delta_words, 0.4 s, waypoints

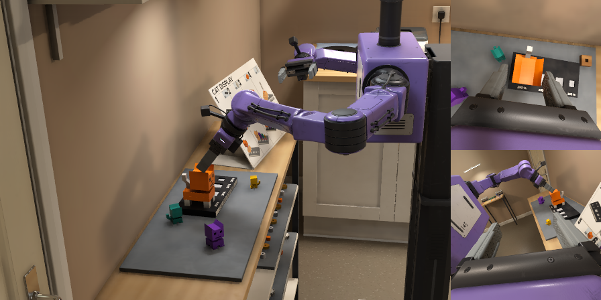R 211 619 2127, -28 7 -96, -94 19 29, 94. L -81 726 1681, -57 80 17, 29 0 96, 64. Base. Camera 893, -2 38 92, 100 4 0

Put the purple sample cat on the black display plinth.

R right 0 L right 24 up 15 near 96 cw 16 tipright 1 B500500500
